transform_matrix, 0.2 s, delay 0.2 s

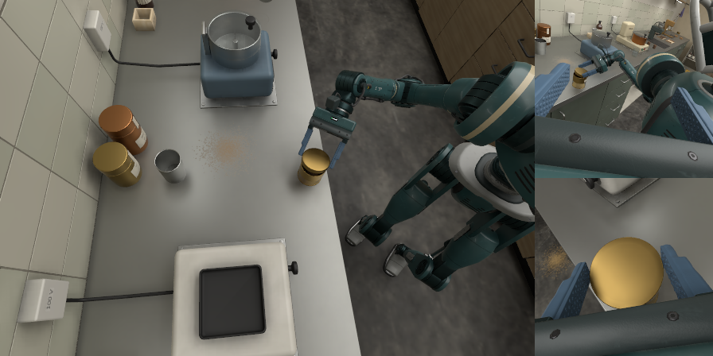R 320 -461 95, 84 22 -49, 25 -97 -1, 76. L 317 116 427, -23 -97 -7, -97 22 8, 110. Camera 697 -363 771, -33 -22 -92, -64 77 5
right matrix: 0.475 0.250 0.843 0.320 0.114 -0.968 0.223 -0.461 0.872 -0.010 -0.489 0.095; gripper: 0.076
left matrix: 0.065 -0.972 -0.225 0.317 -0.085 0.219 -0.972 0.116 0.994 0.082 -0.069 0.427; gripper: 0.110

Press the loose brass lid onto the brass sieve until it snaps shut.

right matrix: 0.476 0.250 0.843 0.328 0.113 -0.968 0.223 -0.460 0.872 -0.011 -0.490 0.091; gripper: 0.066
